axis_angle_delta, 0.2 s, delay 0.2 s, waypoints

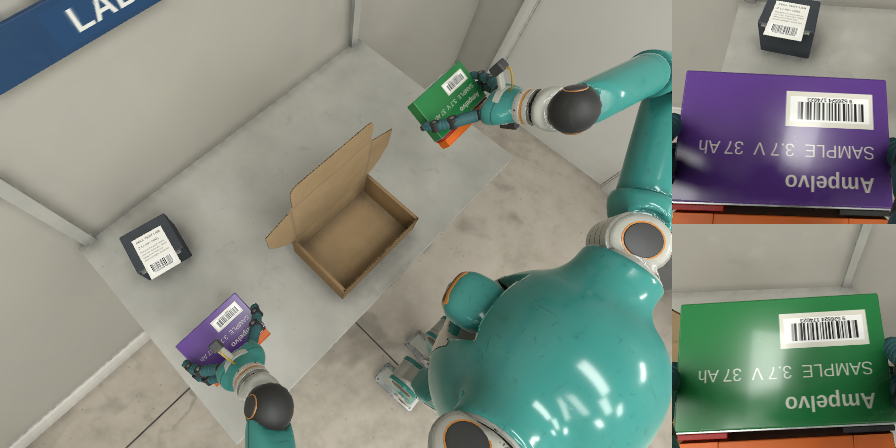R 439 -233 360, 78 0 -62, 1 -100 1, 126, tips 0 -82 141, 12 78 143, -12 80 142. L 447 396 181, 72 0 -70, 0 -100 0, 126, tips 0 81 141, 12 -79 143, -12 -80 142. Base. Camera 248 311 996, 25 -28 -93, -71 -71 3

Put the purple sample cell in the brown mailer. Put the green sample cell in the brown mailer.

right position: -0.7 4.2 -4.4; rotation: -0.03 1.00 0.09 5.5; thumb: 0.0 2.7 0.8; index: 0.0 -2.7 0.7; middle: 0.0 -1.8 0.6
left position: -0.1 0.0 0.2; rotation: 0.99 -0.14 0.04 0.4; thumb: 0.0 -2.9 0.8; index: 0.0 2.4 0.7; middle: 0.0 2.2 0.7
base: 0.0 -0.1 0.0
